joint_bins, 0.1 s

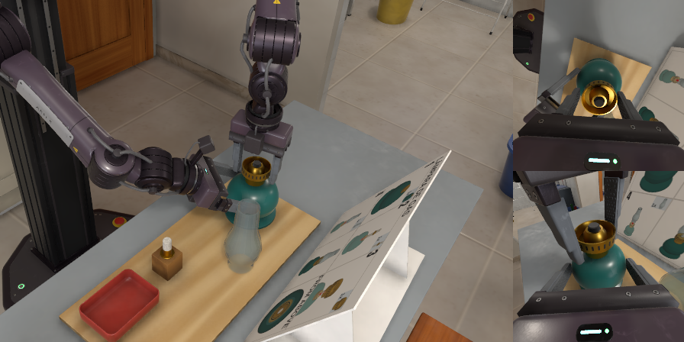R joints 8 -8 -4 52 -43 -13 -28, 505 74 79, 44 77 -46, 87 -50 0, 102. L joints 77 13 -118 65 -57 1 -107, 516 92 128, 0 0 -100, 96 29 0, 68. Torso joints 943. Base. Camera 940 -553 784, -42 64 -65, 78 62 11

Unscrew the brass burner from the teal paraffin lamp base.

128 128 128 128 128 128 128 217 128 128 128 128 128 128 128 105 128 128 128 128
